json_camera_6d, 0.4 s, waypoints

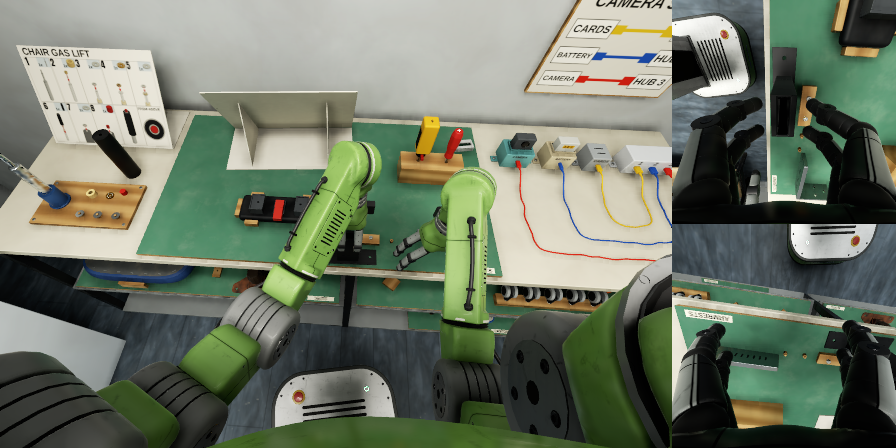R 221 77 737, 0 50 86, -99 9 -5, 126, tips 18 -74 147, 18 74 147, -18 74 147, -18 -74 147. L 32 24 764, 0 50 86, 4 -86 50, 48, tips 18 32 147, 18 -32 147, -18 -32 147, -18 32 147. Base. Camera 817, 0 -50 -86
{"right": {"position": [0.221, 0.077, 0.737], "rotation": [0.105, 0.859, -0.502, -0.995, 0.090, -0.052], "gripper": 0.126, "thumb": [0.018, -0.074, 0.147], "index": [0.018, 0.074, 0.147], "middle": [-0.018, 0.074, 0.147], "ring": [-0.018, -0.074, 0.147]}, "left": {"position": [0.032, 0.024, 0.764], "rotation": [-0.999, -0.033, 0.022, 0.039, -0.864, 0.503], "gripper": 0.048, "thumb": [0.018, 0.032, 0.147], "index": [0.018, -0.032, 0.147], "middle": [-0.018, -0.032, 0.147], "ring": [-0.018, 0.032, 0.147]}, "base": [0.000, 0.000, 0.000]}

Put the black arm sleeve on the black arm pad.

{"right": {"position": [0.220, 0.076, 0.737], "rotation": [0.105, 0.859, -0.502, -0.995, 0.091, -0.052], "gripper": 0.126, "thumb": [0.018, -0.074, 0.147], "index": [0.018, 0.074, 0.147], "middle": [-0.018, 0.074, 0.147], "ring": [-0.018, -0.074, 0.147]}, "left": {"position": [0.033, 0.037, 0.785], "rotation": [-0.999, -0.036, 0.017, 0.040, -0.865, 0.500], "gripper": 0.048, "thumb": [0.018, 0.032, 0.147], "index": [0.018, -0.032, 0.147], "middle": [-0.018, -0.032, 0.147], "ring": [-0.018, 0.032, 0.147]}, "base": [0.000, 0.000, 0.000]}
